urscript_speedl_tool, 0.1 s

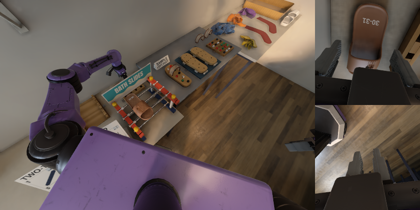R 513 418 40, 0 100 0, 99 0 16, 22. L -278 664 574, 0 100 -1, 70 -1 -72, 94. Base. Head 17 63. Camera 750, 0 89 45, 100 0 0

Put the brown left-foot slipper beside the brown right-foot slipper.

speedl(in_tool([0.000, 0.000, 0.000, 0.00, 0.00, 0.00]), a=5) # right
rq_move(195) # right
speedl(in_tool([0.001, 0.004, 0.005, 0.00, 0.00, 0.00]), a=5) # left
rq_move(1) # left
set_base([0.000, 0.000, 0.00])
set_head([0.00, 0.00])
